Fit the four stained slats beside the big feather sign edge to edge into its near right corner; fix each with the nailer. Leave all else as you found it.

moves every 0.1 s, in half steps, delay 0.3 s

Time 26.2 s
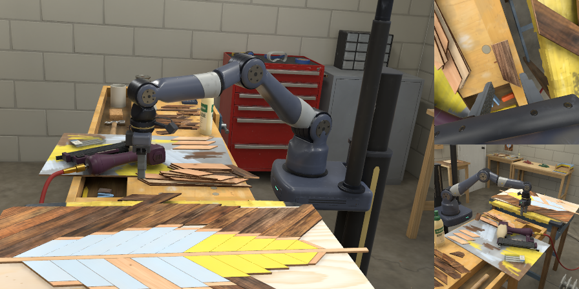C520 R455634550500600500509500400048e526562596

R502556500500498500500
R502568500
R502564500
R502554501
R502540501
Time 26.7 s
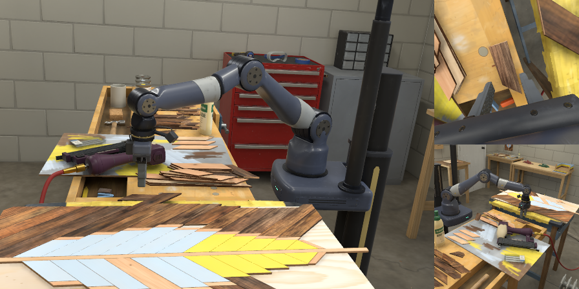C520 R456642550500600500510500400048e526563595

R502518501
hold
hold
R500498502500500500484
hold
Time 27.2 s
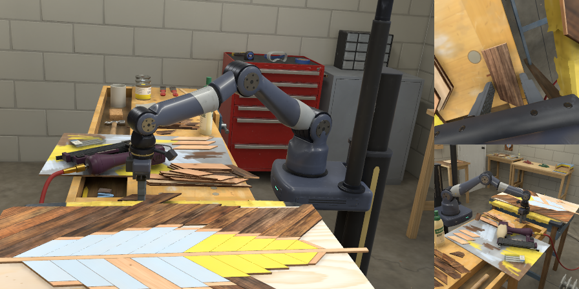C520 R456653550500600500510500400048e524567594

hold
hold
R503496503
R503480503500500500492
R504458501498502500500
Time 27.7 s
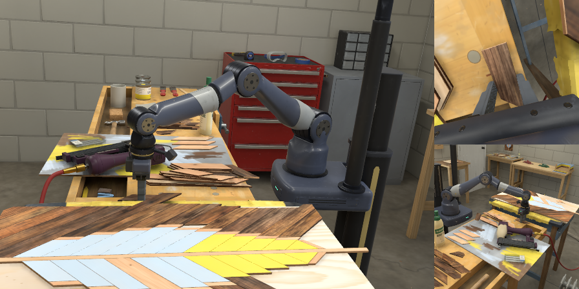C520 R456653549500600500510500400038e524568594

R517432494498514500500
R538412487498530500500
R566408474498550500500
R588418462496566501500
R606442454496570501500
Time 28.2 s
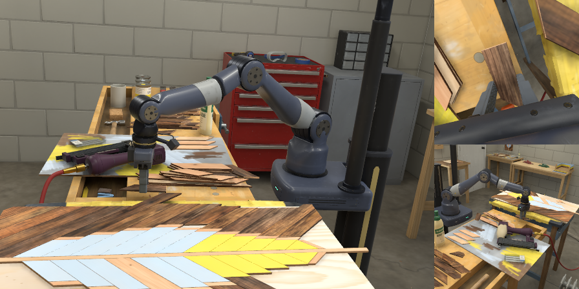C520 R457645549500600499505499400038e526563595

R620466450497570503500
R627486446497568503500
R627494446497566503500
R623498447497564503500
R623498447497564503500
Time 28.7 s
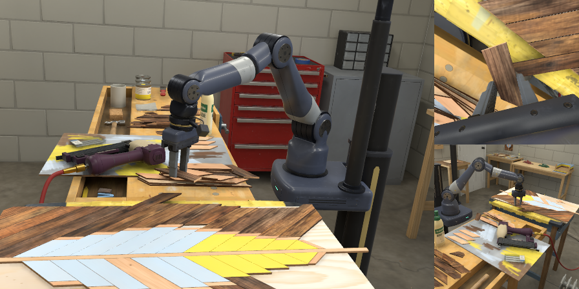C520 R485626536496600497444495417038e544545595

R625498447497564503500
R624498449497564503500
R625498447497566505500
R625498447499564504500
R625498447499564502500
